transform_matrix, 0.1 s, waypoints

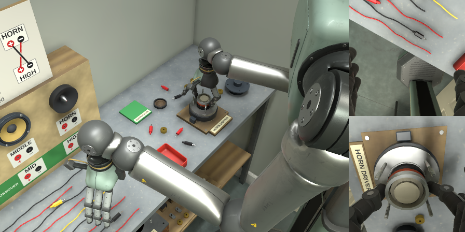R 347 -352 90, 0 -1 -100, 90 -44 1, 51, tips 0 -36 145, 23 82 144, 0 33 147, -23 78 145. L 501 194 201, 0 0 -100, 0 -100 0, 126, tips 0 76 145, 23 -74 147, 0 -74 147, -23 -74 147. Base. Camera 226 616 1001, 17 -67 -72, -97 -25 1
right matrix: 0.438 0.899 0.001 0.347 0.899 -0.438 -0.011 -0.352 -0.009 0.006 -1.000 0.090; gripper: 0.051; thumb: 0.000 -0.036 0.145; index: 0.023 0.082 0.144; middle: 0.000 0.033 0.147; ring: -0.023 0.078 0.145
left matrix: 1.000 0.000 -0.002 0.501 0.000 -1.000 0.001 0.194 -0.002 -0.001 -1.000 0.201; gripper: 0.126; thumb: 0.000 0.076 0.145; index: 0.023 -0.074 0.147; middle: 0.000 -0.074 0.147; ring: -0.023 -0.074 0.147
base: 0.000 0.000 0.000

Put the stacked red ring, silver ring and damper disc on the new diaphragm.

right matrix: 0.438 0.899 0.001 0.346 0.899 -0.438 -0.011 -0.352 -0.009 0.006 -1.000 0.091; gripper: 0.037; thumb: 0.000 -0.028 0.144; index: 0.023 0.081 0.144; middle: 0.000 0.024 0.145; ring: -0.023 0.077 0.146
left matrix: 1.000 0.000 -0.001 0.500 0.000 -1.000 0.000 0.194 -0.001 0.000 -1.000 0.201
base: 0.000 0.000 0.001
